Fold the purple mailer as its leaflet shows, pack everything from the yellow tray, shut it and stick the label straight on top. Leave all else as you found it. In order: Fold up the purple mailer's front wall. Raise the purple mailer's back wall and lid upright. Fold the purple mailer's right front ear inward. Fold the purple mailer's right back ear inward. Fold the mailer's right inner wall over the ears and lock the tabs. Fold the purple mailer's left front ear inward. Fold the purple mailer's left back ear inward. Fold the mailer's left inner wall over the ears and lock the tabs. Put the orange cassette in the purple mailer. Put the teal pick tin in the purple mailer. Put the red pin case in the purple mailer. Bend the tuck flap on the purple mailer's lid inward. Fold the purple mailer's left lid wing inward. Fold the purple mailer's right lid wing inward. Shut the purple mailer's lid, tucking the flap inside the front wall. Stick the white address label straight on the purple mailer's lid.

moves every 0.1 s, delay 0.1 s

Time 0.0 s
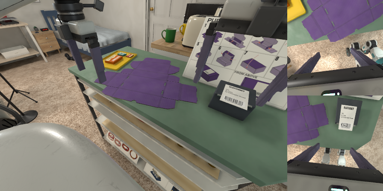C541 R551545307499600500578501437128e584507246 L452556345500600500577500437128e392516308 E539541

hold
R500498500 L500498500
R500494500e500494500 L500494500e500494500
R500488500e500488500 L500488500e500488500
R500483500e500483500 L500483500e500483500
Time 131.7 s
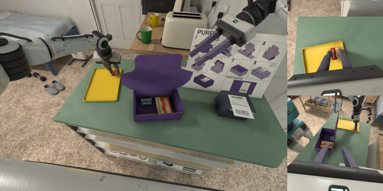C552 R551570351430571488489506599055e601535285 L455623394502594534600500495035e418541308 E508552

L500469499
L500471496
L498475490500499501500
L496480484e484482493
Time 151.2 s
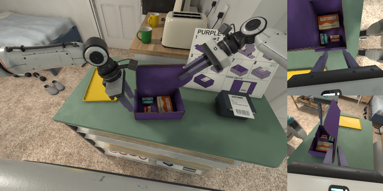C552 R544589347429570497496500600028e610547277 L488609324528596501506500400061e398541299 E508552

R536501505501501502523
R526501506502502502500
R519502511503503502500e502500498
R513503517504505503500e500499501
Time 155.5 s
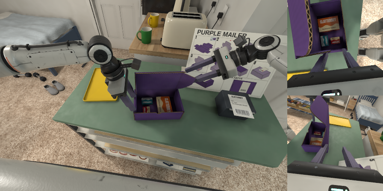C552 R551593351422562512509492599061e617553269 L490608324527596501503500400062e400541301 E508552

R473501492495494501500
R473501496496495500500
R475501498497496500500
R475500498497497501500e490498510
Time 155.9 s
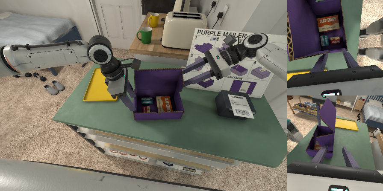C552 R542593346422562501500498600061e613554273 L490608324527596501503500400062e400541301 E508552

R478501500
R488501502499500500500
R495502501
R499501502
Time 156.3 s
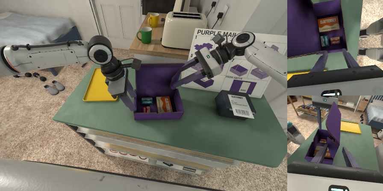C552 R534593345421562497497501600062e609553276 L490608324527596501503500400062e400541301 E508552

R500501502500500500460
R500501502500500500460
R500501502500500500460
R500501502500500500460
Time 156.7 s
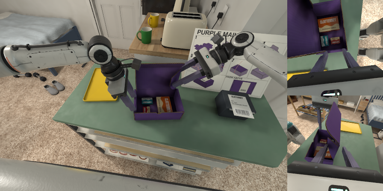C552 R533593345421562497497501600050e609553276 L490608324527596501503500400062e400541301 E508552

hold
hold
hold
hold
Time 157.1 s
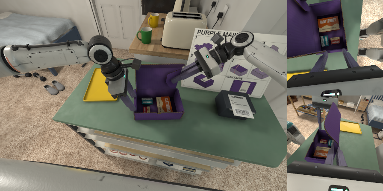C552 R533593345421562497497501600010e609553277 L490608324527596501503500400062e400541301 E508552

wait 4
R501502502500501500540
R501502502500501500540
R501502502500500500540
R501501502500500500540
R499500501500500500527
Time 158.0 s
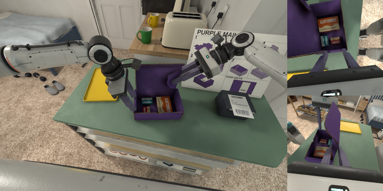C552 R534593346421562497497501600035e609553276 L490608324527596501503500400062e400541301 E508552

hold
hold
hold
R506501502
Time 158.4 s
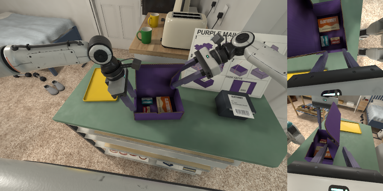C552 R533593345421562497497501600063e609553276 L490608324527596501503500400062e400541301 E508552

R517501502
R526502502
R531502501
R530500501
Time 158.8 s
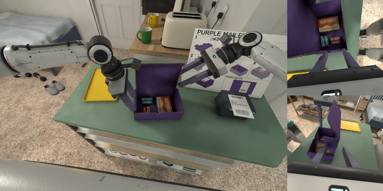C552 R541593346421562497497501600062e611553275 L490608324527596501503500400062e400541301 E508552

R524497500500500499500
R517493500500500497496
R512487501501501495500e507487497
R509478501501501493490e508480496
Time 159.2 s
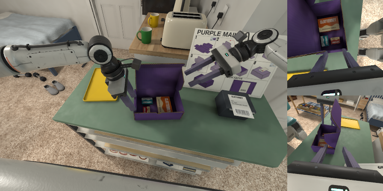C552 R551591345423564498498500600062e614552273 L490608324527596501502500400062e400541301 E508552

R508467501502502490500
R506462501502502488495
R504463501503502488500
R500468503503502488496
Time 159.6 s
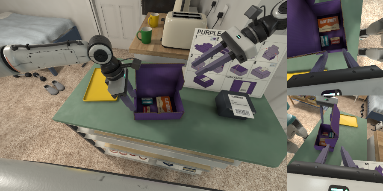C552 R554576345434575503501497600047e617541272 L490608324527596501503500400062e400541301 E508552

R494473504503502487500
R486478505504502486500
R480483506504501486500e486475511
R474487508504501485500
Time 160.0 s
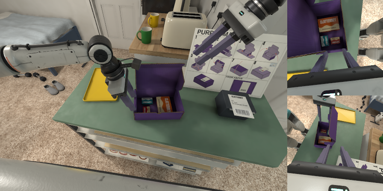C552 R550564346450586510502490599043e614531275 L490608324527596501502500400062e400541301 E508552

R468489509505501483500
R466490509506502482500
R467490509506502483500
R470494508505501485500
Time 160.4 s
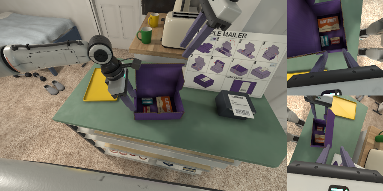C552 R537559349474595518501482598043e602520283 L490608324527596501502500400062e400541301 E508552

R474500507504501487500
R477507505504501488500
R479515504504501489500e472492509
R484515503503500491500
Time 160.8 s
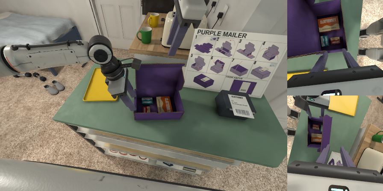C552 R525559351494597524498476597043e587513289 L490608324527596501502500400062e400541301 E508552

hold
R499502501
hold
hold
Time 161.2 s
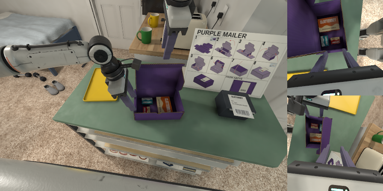C552 R522562351500597526497474596043e581512290 L490608324527596501502500400062e400541301 E508552

R500508495 L498512499
R500515489 L497511499
R501517487
R500516487
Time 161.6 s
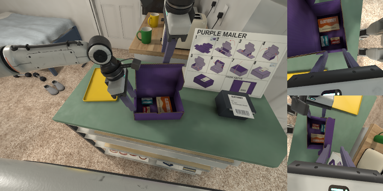C552 R522566348499596526497474596043e583513290 L490608324527596501503500400062e400541300 E508552

R500517488499501500500
R500520490
R500522490500500500500
R500523489
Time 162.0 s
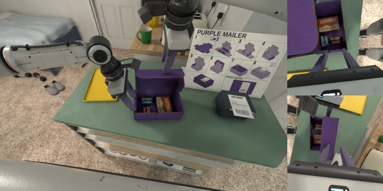C552 R522573342500597526498474597043e587517289 L490608324527596501503501400062e400541300 E508552

R500522486e510506497
R500522482501500500500
R500522480502500500500
R500524480503500500500
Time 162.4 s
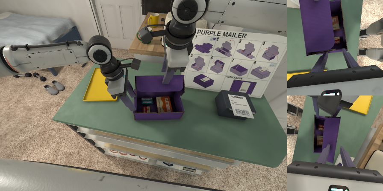C552 R522580335500596528498472596043e591519288 L490608324527596501503501400062e400541300 E508552

R501524483504500500500
R501524485505500500500
R501523487506500500500
R501522489507500500500
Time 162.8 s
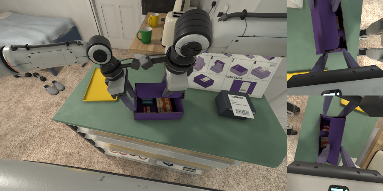C552 R522589327499594535498465594045e596522287 L490608324527596501503501400062e400541300 E508552

R501522491507500500500
R500522492507500500500
R500520494505500500497
R500518494502500500500
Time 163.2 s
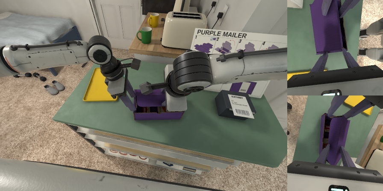C552 R523597322499589546498454589045e597527287 L490608324527596501503501400062e400541300 E508552

R501515494495500500500e500503500
R501512493488500499500 Le502501501
R501508494483500499500
R500508495481500500500
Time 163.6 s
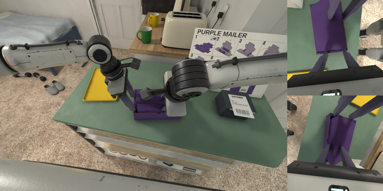C552 R523602318499593538498462593044e597528287 L490608324527596501503501400062e400541300 E508552

R500509495480500500500
R500509497481500499500
R500510498483500499500
R500512499487500500500
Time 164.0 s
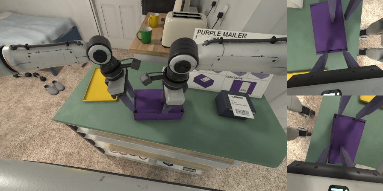C552 R523605316500600510497490599042e595530288 L490608324527596501503501400062e400541300 E508552

R500513500493500500500
R500512501
R500508501499500499500
R500506501
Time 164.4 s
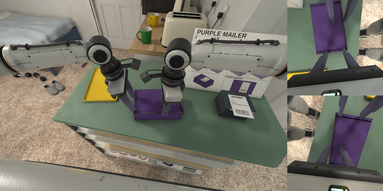C552 R523609316500600501497499600041e593533290 L490608324527596501503501400062e400541300 E508552

R500506501499500500500
hold
R500504501 L498510499
R500497501 L498502499
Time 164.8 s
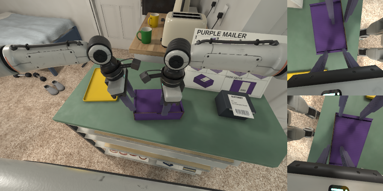C552 R523609316500600501497499600041e592533290 L490608325527596501503501400062e400541301 E508552

R500487501 L498493500499500501490
R500477501 L500482503500500500500
R500474500 L503474508501500498462
R500476500 L507475515502500496500
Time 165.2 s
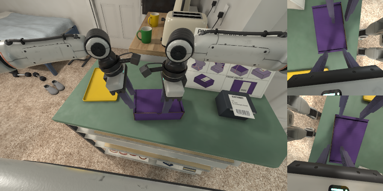C552 R523602316500600500497500600042e593531289 L490603325527596501502500400062e400539300 E508552

R500480501 L510477522502499494460
R500488501 L510479523502499493460e503492502
L509481520502499494500
L505488512
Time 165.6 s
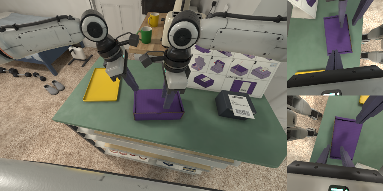C552 R523595316500600500497500600042e593527289 L494593334535593504503503400000e401536301 E508552

L502497504501500499500
hold
hold
L500500500
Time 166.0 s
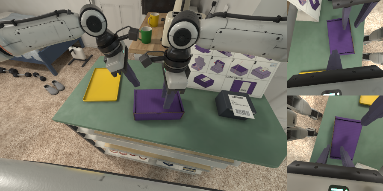C552 R523595316500600500497500600042e593527289 L495591336537593505504504400000e401535301 E508552

hold
R500500499
R500500498
hold
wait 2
